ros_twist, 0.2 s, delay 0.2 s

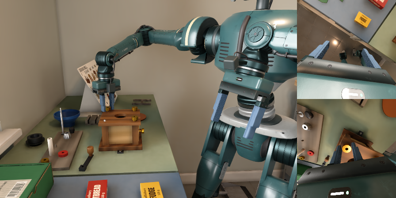R 330 -478 131, 0 0 -100, -100 2 0, 31. L 351 93 232, 30 -11 -95, -34 -94 0, 102. Base. Camera 845 333 444, -66 -70 -28, -73 68 0

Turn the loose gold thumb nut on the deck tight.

right_twist: {linear: {x: 0.002, y: -0.002, z: 0.000}, angular: {x: 0.00, y: 0.00, z: 2.24}}
right_gripper: {position: 0.031}
left_twist: {linear: {x: 0.000, y: 0.000, z: 0.000}, angular: {x: 0.00, y: 0.00, z: 0.00}}
left_gripper: {position: 0.102}
cmd_vel: {linear: {x: 0.000, y: 0.000}, angular: {z: 0.00}}
